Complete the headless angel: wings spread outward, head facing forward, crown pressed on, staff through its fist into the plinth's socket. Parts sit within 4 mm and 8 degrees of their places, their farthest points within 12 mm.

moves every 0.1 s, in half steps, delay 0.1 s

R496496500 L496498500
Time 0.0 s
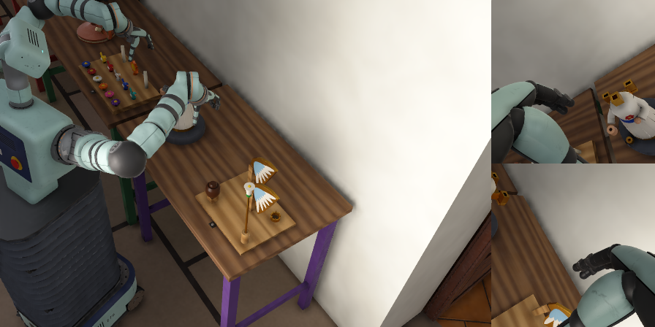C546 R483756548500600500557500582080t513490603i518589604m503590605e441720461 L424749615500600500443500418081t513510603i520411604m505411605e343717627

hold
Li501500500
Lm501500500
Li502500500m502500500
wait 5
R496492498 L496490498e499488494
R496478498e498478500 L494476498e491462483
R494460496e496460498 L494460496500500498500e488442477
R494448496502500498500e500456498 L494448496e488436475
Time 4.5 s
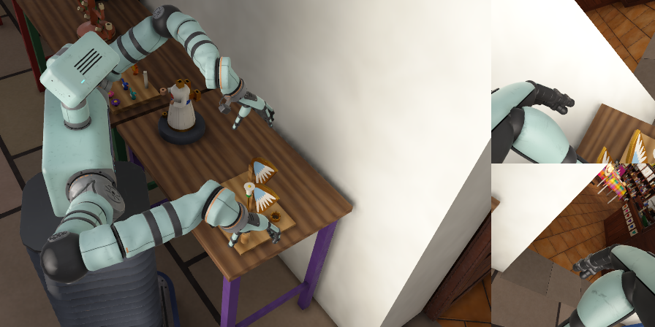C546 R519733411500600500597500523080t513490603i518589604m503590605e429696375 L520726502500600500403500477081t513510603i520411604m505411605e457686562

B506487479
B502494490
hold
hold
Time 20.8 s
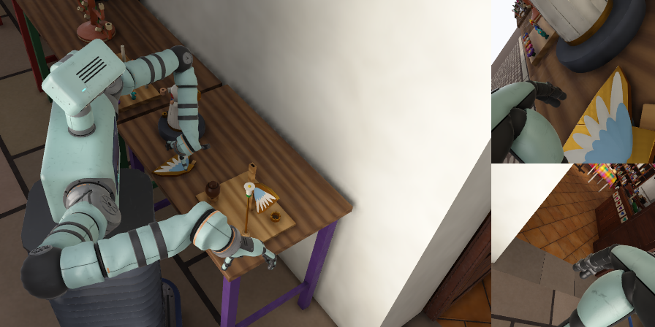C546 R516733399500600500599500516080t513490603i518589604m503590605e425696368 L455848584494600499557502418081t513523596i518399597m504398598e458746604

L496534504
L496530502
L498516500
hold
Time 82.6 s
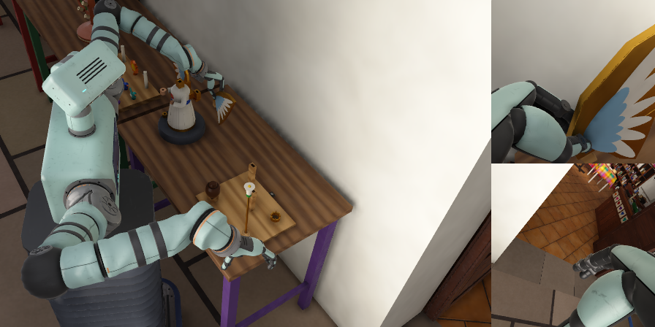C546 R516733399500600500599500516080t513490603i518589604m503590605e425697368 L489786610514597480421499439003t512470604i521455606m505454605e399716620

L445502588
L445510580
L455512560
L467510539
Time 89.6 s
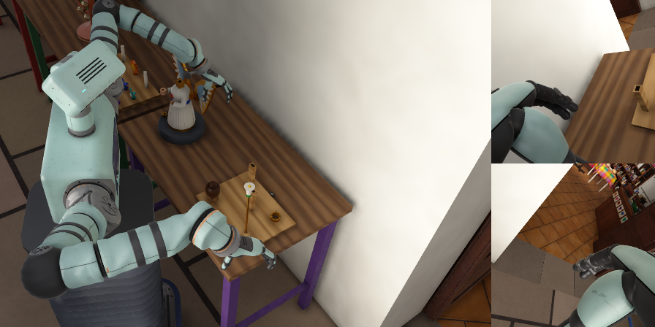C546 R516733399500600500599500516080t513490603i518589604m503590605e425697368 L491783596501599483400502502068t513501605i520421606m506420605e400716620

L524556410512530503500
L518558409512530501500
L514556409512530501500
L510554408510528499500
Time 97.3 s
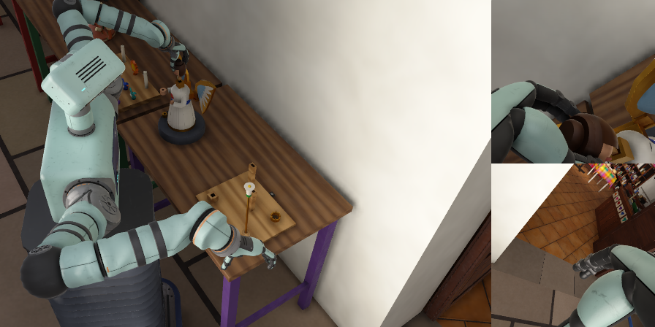C546 R516733399500600500599500516080t513490603i518589604m503590605e425697368 L453777638499600501443500418044t513492604i520435605m506435605e371708608

hold
hold
L502498500500498502500
L504500502502496502500
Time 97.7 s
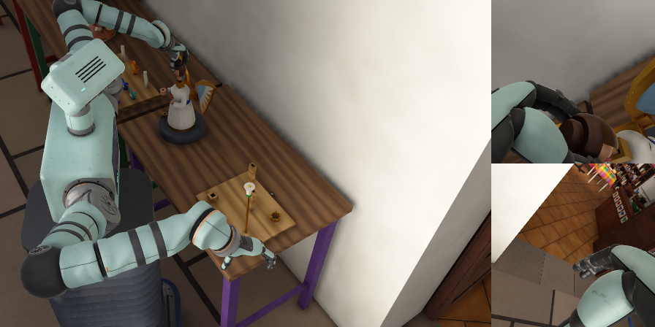C546 R516733399500600500599500516080t513490603i518589604m503590605e425697368 L454777638499600501443500418044t512492604i520435605m506435605e371708608

L502502502
L500502502
L500502502t502485499
L500504500
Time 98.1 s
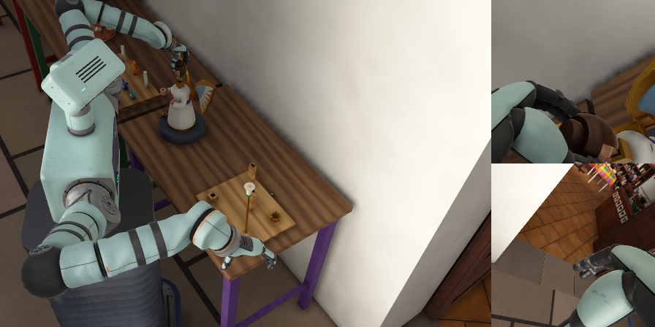C546 R516733399500600500599500516080t513490603i518589604m503590605e425697368 L454778639498600502445500417044t512492604i520435605m506435605e372708609

L500506498
L500506498
L498504500
L498504500
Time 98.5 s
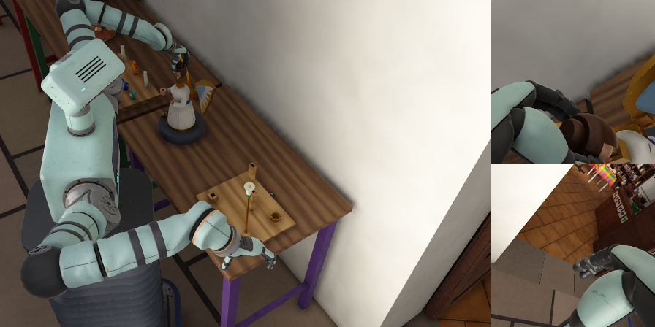C546 R516733399500600500599500516080t513490603i518589604m503590605e425697368 L454780639498600502445500417044t513492604i520435605m506435605e373708609

hold
hold
hold
L500504500t501481498i499509499m499509498
L500510500t502470493i498514497m499514495
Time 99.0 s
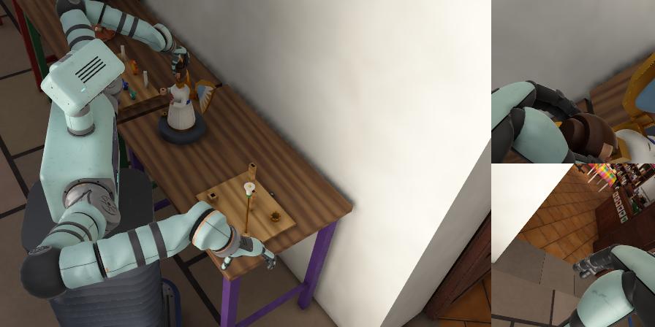C546 R516733399500600500599500516080t513490603i518589604m503590605e425697368 L454780639498600502444501417044t513492604i520435605m506435605e373708609

L498510500t503463490i498517496m499517494
L498510500t503462490i498519496m500518494
L500510502m500518494
L500510502
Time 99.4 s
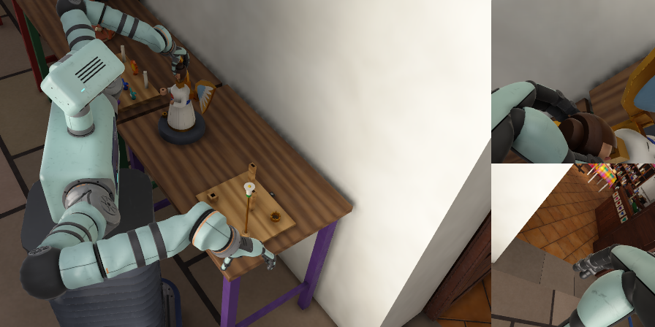C546 R516733398500600500599500516080t513490603i518589604m503590605e425697368 L454781639498600502445501417043t513491604i520436605m505436605e374708610

L500510502
hold
hold
hold
L498512502
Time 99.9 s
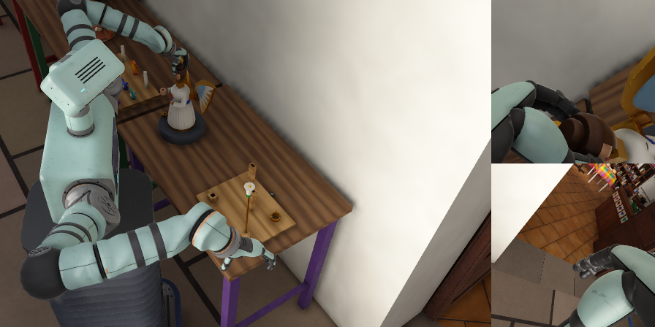C546 R516733398500600500599500516080t513490603i518589604m503590605e425697368 L454782639498600502445501417043t513491605i520436605m505436605e374708610

L498516502
L500518502
L500518502
L498518502
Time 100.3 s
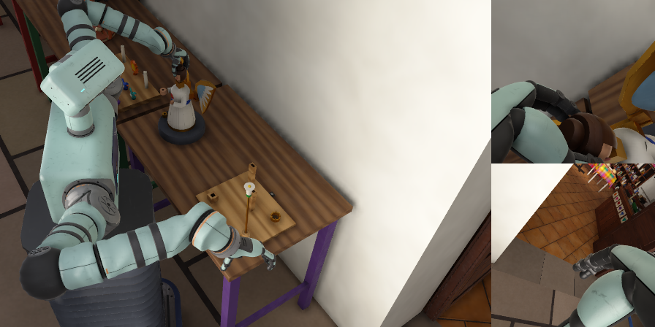C546 R516733398500600500599500516080t513490603i518589604m503590605e425697368 L454783639498600502444501417043t513491605i521436605m505436605e375708610

L498518502
hold
hold
L500506502
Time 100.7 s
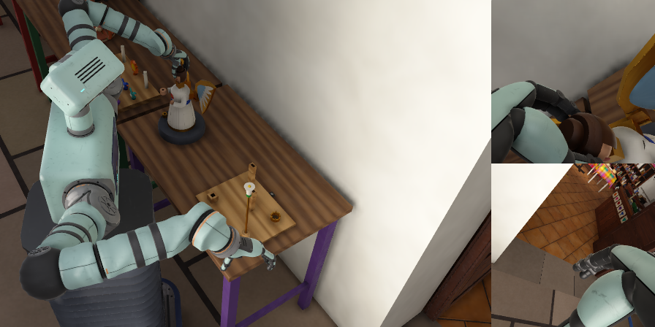C546 R516733398500600500599500516080t513490603i518589604m503590605e425697368 L454785639499600502444501417043t513491605i520436605m505436605e375708611

L500502502
L500500502
hold
L498502500
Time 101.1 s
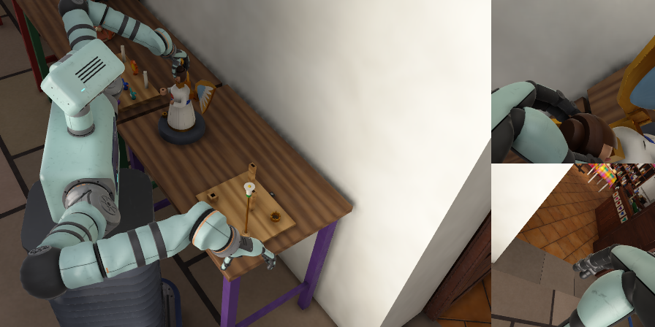C546 R516733399500600500599500516080t513490603i518589604m503590605e425697368 L454784639498600502445501417043t513491605i521436605m505436605e375708611

hold
Lt502471493i498514497m500513496
L500498500t500490499i499505499m500505499
L500496500t500501500i500499500m500499500
L498494500t500501500i500499500
L498492500t500501500i500498500m500498500
L500492500t500501500i500498500m500498500
L500490498t500504500i500494500m500495500
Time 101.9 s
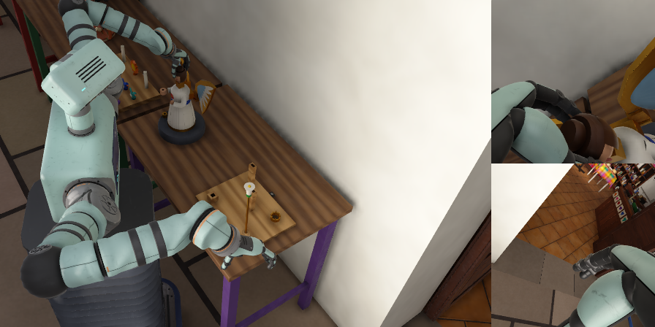C546 R516733399500600500599500516080t513490603i518589604m503590605e425697368 L454784639498600502444500417048t513494604i520434605m506434605e375708610

L498476498t500506500i500490500m500491500
L500458498t500503500i500492500
L509436489500502500500e485500491
L520426474500506500500t500498500e490502495
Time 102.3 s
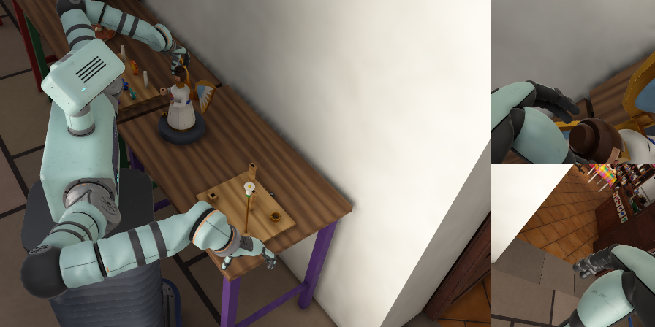C546 R516733399500600500599500516080t513490603i518589604m503590605e425697368 L454779639498600502445500417061t513499605i520426606m506426605e373707609

L539452447500514500500e513500507
L559484423500518500500e538506523
L567502413498520500500
L567506413498522500500
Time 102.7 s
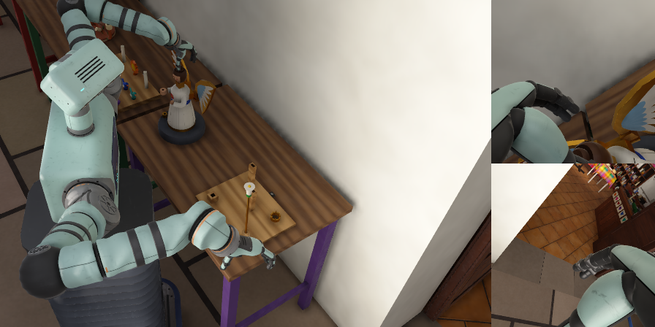C546 R515733399500600500599500516080t513490603i518589604m503590605e425697368 L462769628498600502437501422061t513497605i520424606m506425605e376708611

L567510413498522500500
L567514413498522500500
L565518415500522500500
L565522417500522498500
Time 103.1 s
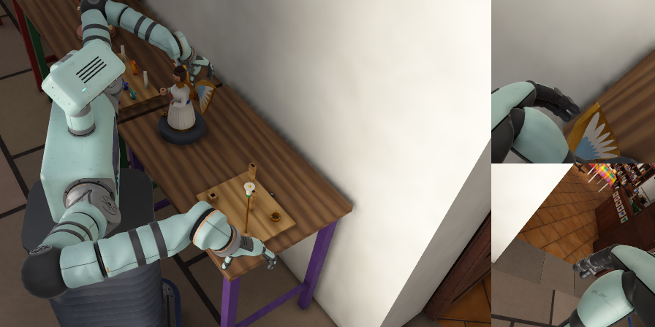C546 R516733399500600500599500516080t513490603i518589604m503590605e425697368 L478772608498600502425500433060t513497605i520424606m506425605e392712618

L565526417498520498500
L565530417498520500500
L565534421498522498500e601530496
L563538423498522498500
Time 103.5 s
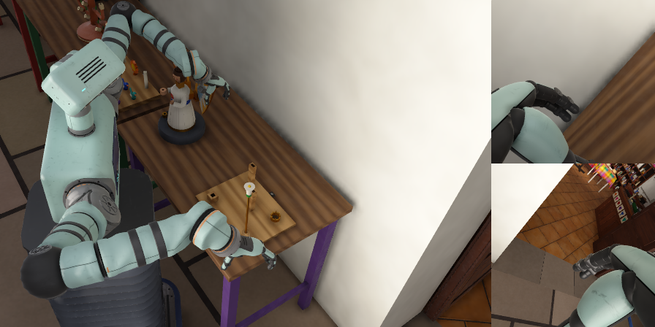C546 R516733399500600500599500516080t513490603i518589604m503590605e425697368 L492778590498600502416499446060t513497605i520424606m506425605e415719621

L560542425498522498500
L560546425498522498500
L560548427500522498500
L560548429500520498500
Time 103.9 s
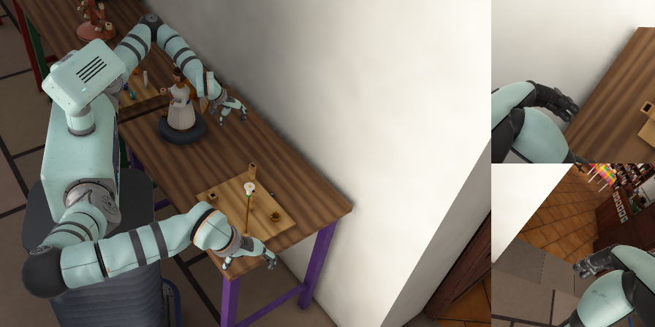C546 R516733399500600500599500516080t513490603i518589604m503590605e425696368 L507788573499600501408499461060t513497605i520424606m506424605e436727617

L560548429498520498500
L560548427498522498500
L560548427498522498500
L562548429498520498500
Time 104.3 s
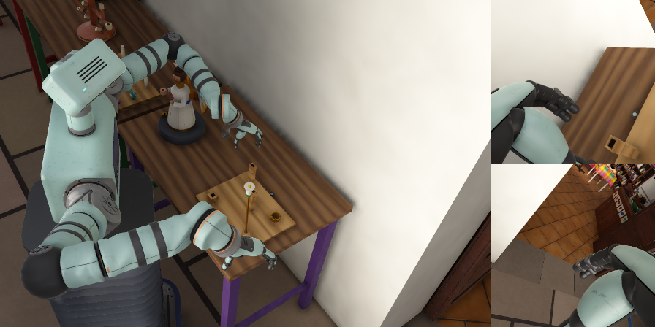C546 R516733399500600500599500516080t513490603i518589604m503590605e425696368 L521799556499600501403499476060t513497605i520424606m506424605e453738608

L562548429498520498500
L562548431500522498500e552538434
L560552433500522498500e548536430
L558556435498520498500
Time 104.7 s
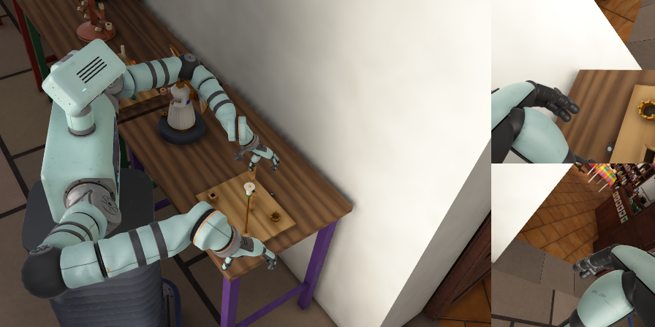C546 R516733399500600500599500516080t513490603i518589604m503590605e425696368 L535810540499600501400499492060t513497605i520424606m506424605e466748594

L551568444498518498500
L540582455498514498500
L526592474500508496500
L515592489500504496500
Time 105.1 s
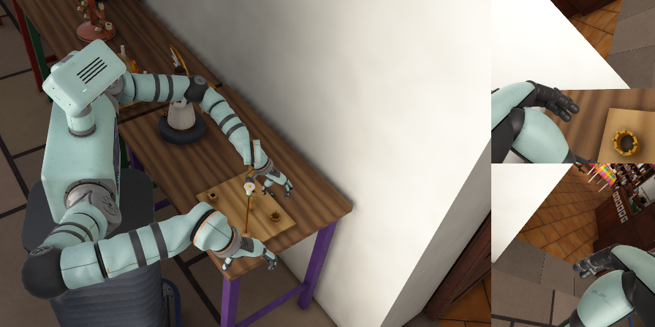C546 R516733398500600500599500516080t513490603i518589604m503590605e424696368 L546826526499600500400499505060t513497605i520424606m506424605e473759578

L506572499
L500550506500502498500
L497526508
hold
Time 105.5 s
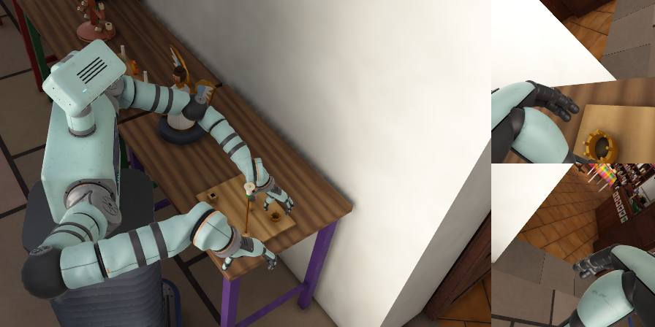C546 R516733399500600500599500516080t513490603i518589604m503590605e424696368 L549842524500600500400500508060t513497605i520424606m506424605e473769569

hold
hold
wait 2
L498496504
L498496506
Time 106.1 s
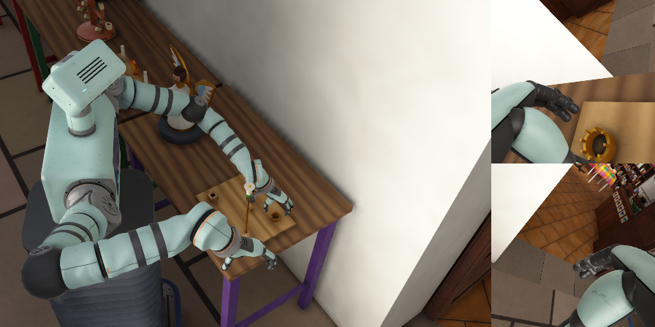C546 R516733399500600500599500516080t513490603i518589604m503590605e424696368 L549844524500600500400500508060t513497605i520424606m506424605e472769569

hold
hold
hold
L498512498t500495500i500504500m500505500
L498526498
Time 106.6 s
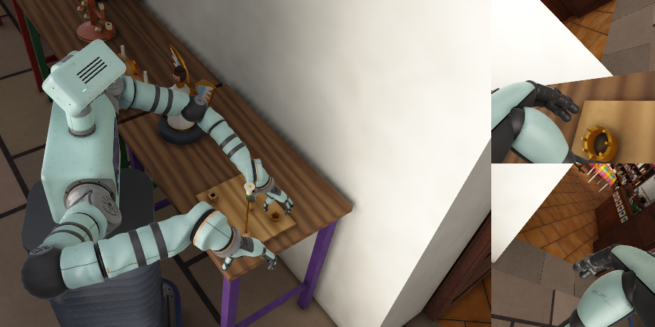C546 R516733399500600500599500516080t513490603i518589604m503590605e424696368 L549843524500600500400500508060t513497605i520424606m506424605e472769569

L498530500t500495500i500504500m500505500e500512478
L498526500t500496500i500505500m500505500
L498518502t500496500m500505500
L498510502t500496500i500505500m500505500
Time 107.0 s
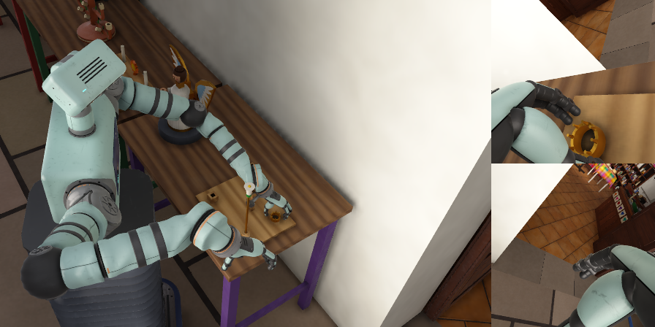C546 R516733399500600500599500516080t513490603i518589604m503590605e424696368 L549850524500600500400500508050t513492605i520429606m506430605e472772565

L498502502t500496500i500505500m500505500
Lt500496500i500505500m500505500
Lt500496500i500505500m500505500
Lt500496500i500506500m500505500
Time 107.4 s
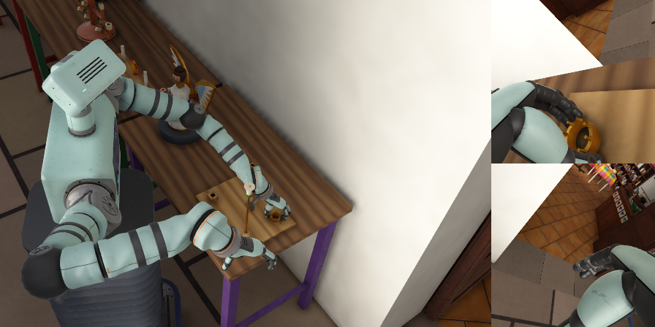C546 R516733399500600500599500516080t513490603i518589604m503590605e424696368 L549852524500600500400500508039t513487605i520435606m506437605e472773564

Lt500496500i500506500m500505500
Lt499500500i500506500m500499500
Li500506500m500499500
Lt500496499i499502499m500502499
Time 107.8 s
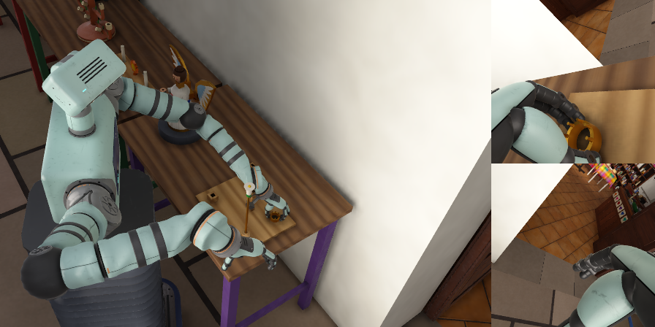C546 R516733399500600500599500516080t513490603i518589604m503590605e424696368 L549852524500600500400500508033t513486605i521442606m506440605e472773564

Lt501490499i499503499m500505499
hold
Lt501492499
Lt501491499i499504499
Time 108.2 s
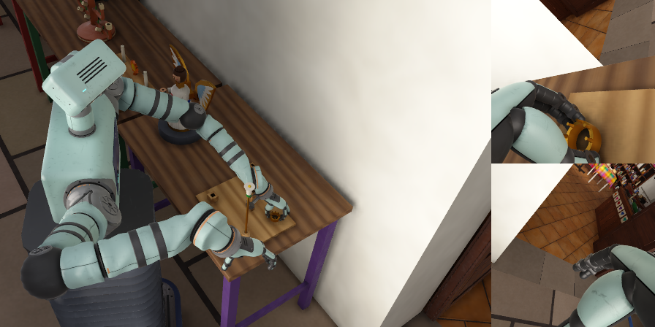C546 R516733399500600500599500516080t513490603i518589604m503590605e424696368 L549852524500600500400500508031t513485605i520442606m506440605e472773564

Lt501490498i499505499m500505499
hold
L498494502
L498478502
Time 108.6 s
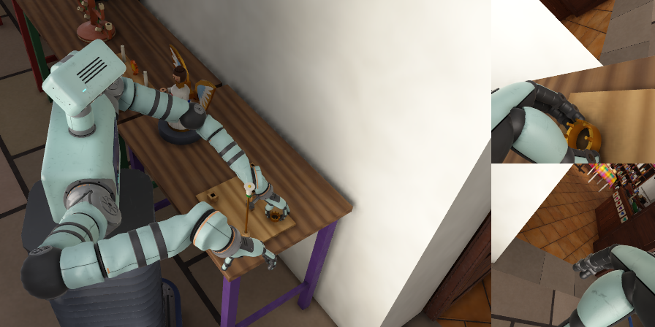C546 R516733399500600500599500516080t513490603i518589604m503590605e424696368 L549852524500600500400500508031t513484604i520442606m506440605e472773564

L498456502
L498428502
L496406502
L494394505t500489498m499506498e508440543
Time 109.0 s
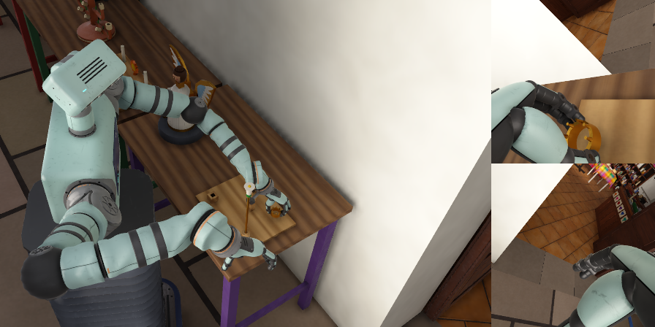C546 R516733399500600500599500516080t513490603i518589604m503590605e424696368 L549843524500600500400500508031t513484604i520442606m506440605e473769569

L487390511498498500500t501488498i499506498e506434547
L472398528500496500500t501486497i499507498m499507497
L454412546500494502500m500507498
L441428563500490502500
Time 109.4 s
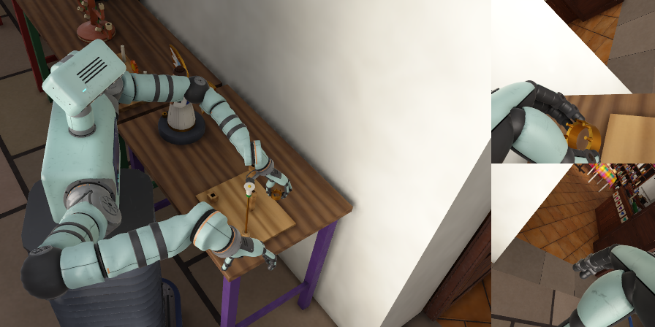C546 R516733398500600500599500516080t513490603i518589604m503590605e424696368 L546821527501600500400501506030t513484604i520443605m505441605e473756581

L434442573500490502500
L430446574500490502500
L430448572500488502500
L430448572500488502500e436450567
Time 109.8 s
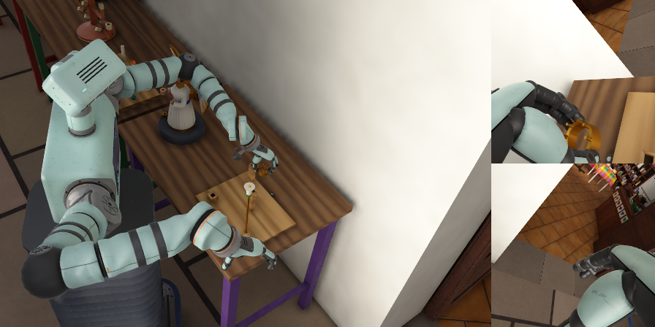C546 R516733399500600500599500516080t513490603i518589604m503590605e424696368 L532807541501600500400501499030t513484604i520443605m505441605e463746598

L430448572500490502500e431448560
L430448574500490502500e423450556
L432448575500488502500e422450546
L430450572500488502500
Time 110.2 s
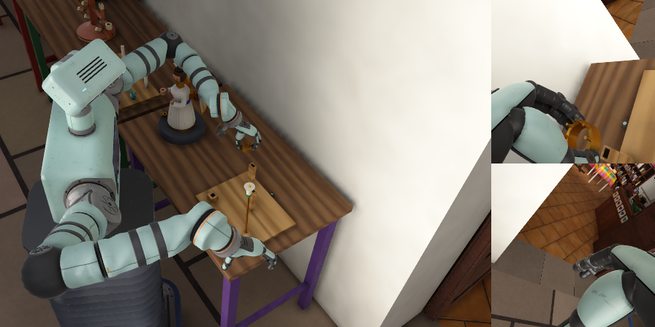C546 R516733399500600500599500516080t513490603i518589604m503590605e425696368 L517796557501600500400501491030t513484604i520443605m505441605e447735612

L430448574500490502500
L430448574500490502500t500486498
L430448574500488502500
L432450573500488502500
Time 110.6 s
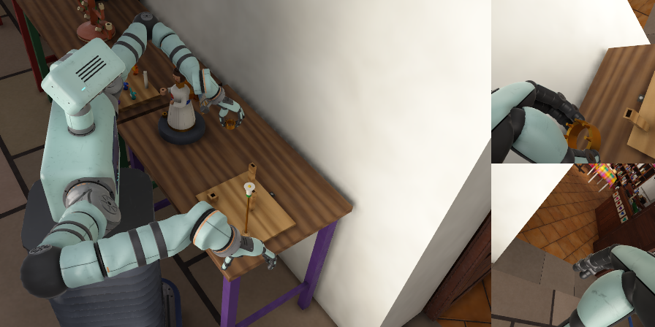C546 R516733399500600500599500516080t513490603i518589604m503590605e425696368 L502785573501600500401501483030t513484604i520443605m505441605e426724620

L432450575500490502500
L431456579500490502500
L431462583500488502500
L431470585500488502500
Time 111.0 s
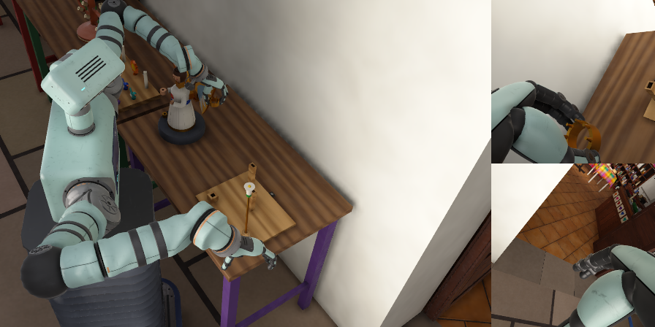C546 R516733399500600500599500516080t513490603i518589604m503590605e425696368 L488775590500600500403500475030t513484605i520443605m505441605e402714620

L433476587500488500500e401478464
L434484589500490500500
L436490591500490502500
L440496593500488502500
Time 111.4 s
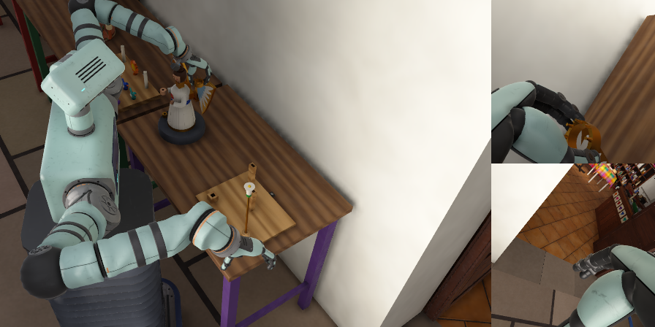C546 R516733399500600500599500516080t513490603i518589604m503590605e425697368 L473770609500600500406500467030t513484605i520443605m505441605e380708612

L440502593502488500500e454494472
L442502590502490500500e462502479
L447504582502492502500e473506486
L459512561502494502500
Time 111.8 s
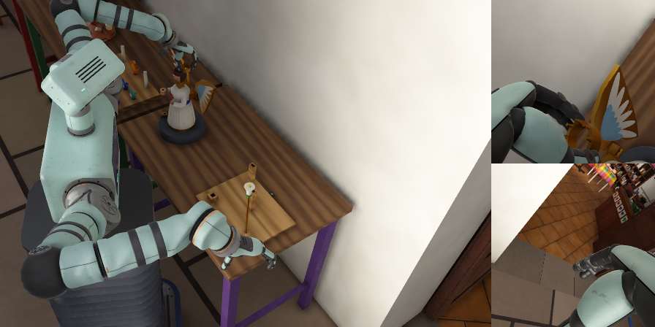C546 R516733399500600500599500516080t513490603i518589604m503590605e425697368 L460770629500600499409500459030t513484605i520443605m505441605e369707606

L475518536t499486497i500506499
L489512517
hold
hold
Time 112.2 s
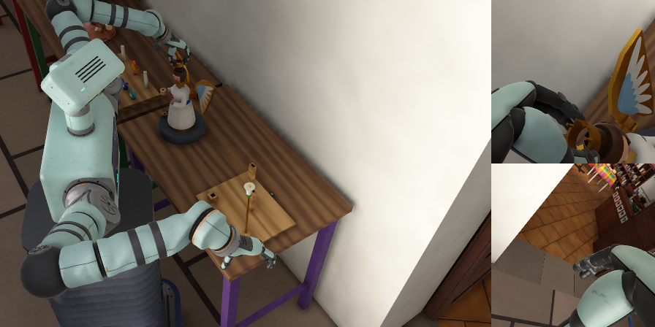C546 R516733399500600500599500516080t513490603i518589604m503590605e425697368 L453774639500600500410500457030t512484605i520443605m505441605e367708605

hold
hold
hold
L500498498
Lt502487497
